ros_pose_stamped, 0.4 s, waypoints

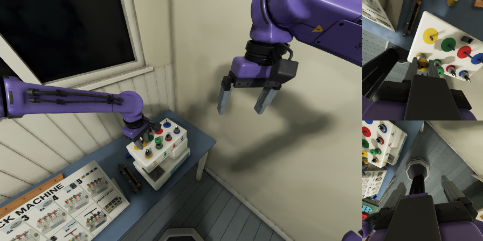R 389 -170 1267, 0 0 -100, 0 -100 0, 94. L 454 156 1034, 0 1 -100, 87 -49 0, 28. Base. Camera 132 -3 1466, 73 -2 -68, -3 -100 0
right_pose: {position: {x: 0.3886, y: -0.1702, z: 1.2675}, orientation: {x: -1.000, y: 0.000, z: 0.000, w: 0.001}}
right_gripper: {position: 0.0940}
left_pose: {position: {x: 0.4542, y: 0.1559, z: 1.0335}, orientation: {x: -0.865, y: -0.503, z: -0.003, w: 0.004}}
left_gripper: {position: 0.0277}
base: {forward: 0.0000, left: 0.0000, turn_left: 0.000}

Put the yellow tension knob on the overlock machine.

right_pose: {position: {x: 0.3890, y: -0.1693, z: 1.2673}, orientation: {x: -1.000, y: 0.000, z: -0.001, w: 0.001}}
left_pose: {position: {x: 0.4426, y: 0.1422, z: 1.0257}, orientation: {x: -0.853, y: -0.522, z: -0.001, w: -0.001}}
left_gripper: {position: 0.0000}
